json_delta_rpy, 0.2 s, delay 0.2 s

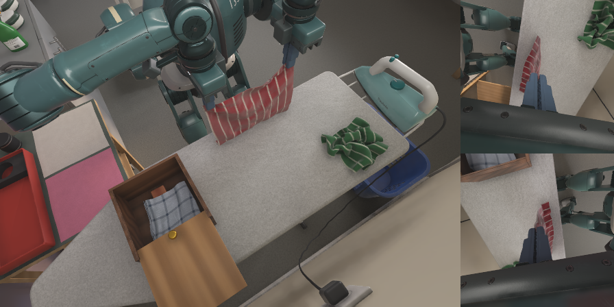R 327 -137 371, 0 1 -100, -100 2 0, 1. L 329 82 372, -2 1 -100, 100 0 -2, 2. Base. Camera 660 -255 813, -40 19 -90, 52 85 -6

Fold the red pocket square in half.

{"right": {"position": {"x": -0.5, "y": -1.8, "z": 7.7}, "grip": 0.00}, "left": {"position": {"x": -0.3, "y": -2.5, "z": 7.4}, "grip": 0.05}}
